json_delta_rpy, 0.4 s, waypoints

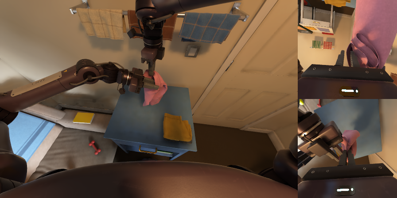R 508 -20 412, 0 0 -100, 92 -39 0, 4. L 463 -40 370, 0 -94 -34, 100 0 0, 19. Base. Camera 131 0 704, 60 -1 -80, -2 -100 0

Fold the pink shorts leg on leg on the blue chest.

{"right": {"position": {"x": -0.2, "y": 0.0, "z": -0.3}, "rotation": {"roll": 0.0, "pitch": 0.0, "yaw": 0.1}, "grip": 0.00}, "left": {"position": {"x": -0.5, "y": -6.8, "z": -2.1}, "rotation": {"roll": 0.2, "pitch": 0.3, "yaw": 0.2}}, "base": {"forward": 0.1, "left": 0.1, "turn_left": 0.0}}
